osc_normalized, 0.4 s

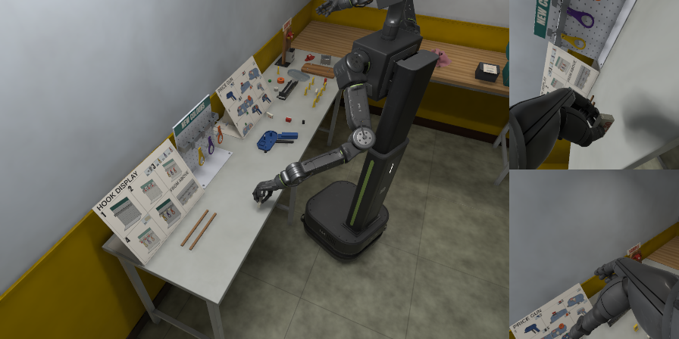R 431 -7 554, 28 79 -54, 93 -37 -7, 81, tips 13 -10 103, 18 89 104, 3 90 105, -11 90 102, -24 88 86. L 20 722 67, -8 45 -89, -83 -52 -19, 6, tips 13 -30 104, 19 -49 105, 5 -50 104, -9 -36 47, -18 -35 43. Base. Camera -675 1319 1154, 55 -45 -70, -63 -77 0

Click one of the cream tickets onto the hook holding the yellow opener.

[0.000, 0.000, 0.000, 0.000, 0.000, 0.000, -1.00, 0.000, 0.000, 0.000, 0.000, 0.000, 0.000, 0.000, 0.000, 0.000, 0.000, 0.000, 0.000, 0.000, 0.000, 0.000, 0.029, 0.008, 0.039, 0.000, 0.000, 0.000, 1.00, 0.000, -0.017, -0.013, -0.002, 0.021, -0.002, 0.003, 0.014, -0.007, 0.000, 0.000, 0.000, 0.000, 0.000, 0.000, 0.000, 0.000, 0.000]
